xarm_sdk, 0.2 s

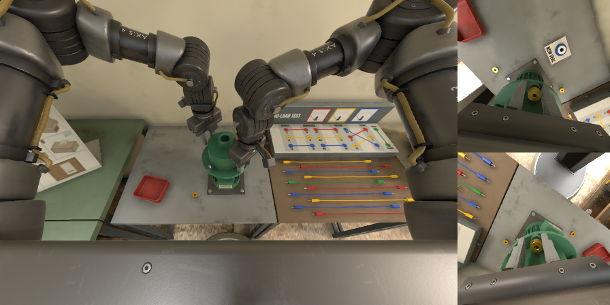R 384 -53 217, 0 1 -100, -71 70 1, 31. L 502 77 217, 1 -1 -100, 71 -71 1, 31. Base. Head 0 55. Camera 122 0 667, 57 0 -82, 0 -100 0
right.set_servo_cartesian([384.5, -53.1, 217.0, 179.5, 0.1, -134.8])
right.set_gripper_position(239)
left.set_servo_cartesian([502.5, 77.4, 216.6, 179.3, 0.1, 45.2])
left.set_gripper_position(237)
base.move(0.0, 0.0, 0.0)
head.move(-0.1, 55.0)

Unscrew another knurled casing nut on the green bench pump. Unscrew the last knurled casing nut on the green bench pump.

right.set_servo_cartesian([384.6, -50.0, 216.9, 180.2, 0.1, -135.8])
right.set_gripper_position(233)
left.set_servo_cartesian([503.7, 73.3, 215.5, 180.1, 0.1, 43.7])
left.set_gripper_position(233)
